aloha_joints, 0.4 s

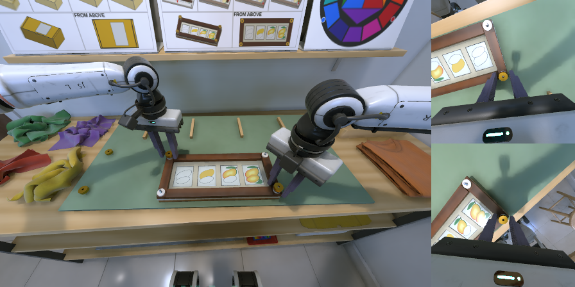R joints 106 49 -101 127 -81 85 128, 348 -179 67, 0 0 -100, -79 -62 0, 36. L joints 102 37 -101 98 -81 85 -126, 470 160 66, 0 0 -100, 12 99 0, 36. Torso joints 272. Base. Head 0 46. Camera 151 0 442, 70 0 -72, 0 -100 0
[1.779, 0.639, -1.758, 1.717, -1.414, 1.490, -2.202, 0.28, 1.844, 0.864, -1.767, 2.223, -1.421, 1.478, 2.239, 0.28, 0.272, 0.000, 0.000, 0.000, 0.001, 0.798]

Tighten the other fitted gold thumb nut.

[1.810, 0.634, -1.800, 1.715, -1.390, 1.463, -1.306, 0.28, 1.806, 0.865, -1.725, 2.223, -1.434, 1.505, 1.346, 0.28, 0.272, 0.000, 0.000, 0.000, 0.001, 0.798]
